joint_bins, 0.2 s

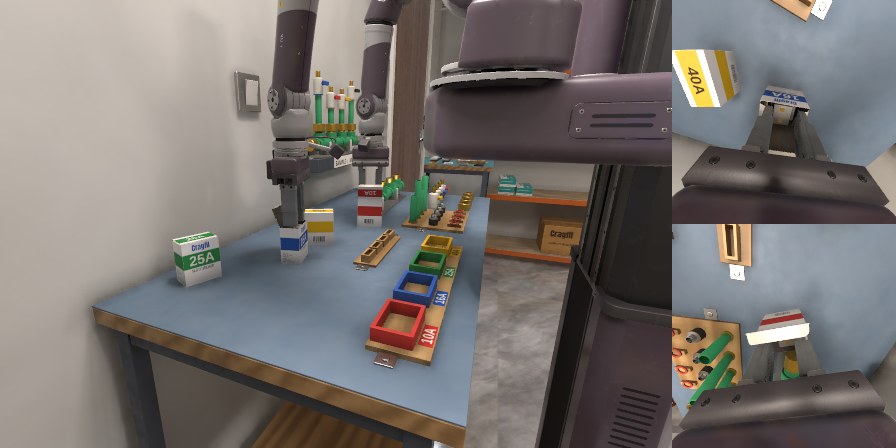R joints 18 32 36 107 -3 5 58, 350 -282 942, -1 0 -100, 95 31 -1, 32. L joints -25 60 -7 113 1 14 38, 410 24 940, 0 0 -100, -25 97 0, 32. Torso joints 845. Base. Camera 56 609 1121, 39 -88 -28, -91 -41 0

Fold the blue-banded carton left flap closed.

128 129 129 128 127 127 128 86 129 130 128 126 133 129 123 88 128 128 128 128
